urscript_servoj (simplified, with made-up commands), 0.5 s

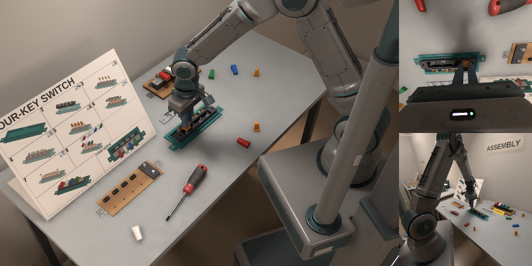R joints -37 32 18 110 -14 40 31, 359 370 81, -1 0 -100, -53 85 0, 9. Torso joints 492. Base. Camera -538 646 1076, 63 -22 -75, -33 -95 1
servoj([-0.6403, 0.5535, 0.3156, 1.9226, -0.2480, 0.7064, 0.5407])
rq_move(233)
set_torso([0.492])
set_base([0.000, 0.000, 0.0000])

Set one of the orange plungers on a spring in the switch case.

servoj([-0.6414, 0.5789, 0.3004, 1.9042, -0.2481, 0.6975, 0.5585])
rq_move(255)
set_base([0.000, 0.000, 0.0001])
